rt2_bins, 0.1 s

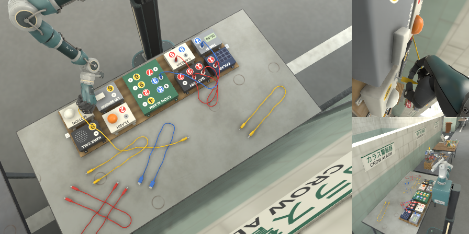R 303 -582 73, 16 -89 -42, 99 16 3, 1, tips 18 34 107, 20 55 109, 6 45 63, -10 43 55, -22 42 50. Base. Camera 801 -354 1187, -20 13 -97, 53 85 0

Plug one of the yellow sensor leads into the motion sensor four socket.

0 128 128 126 127 129 128 254 128 128 128 128 128 128 128 128 128 128 128 128 128 128 128 128 128 128
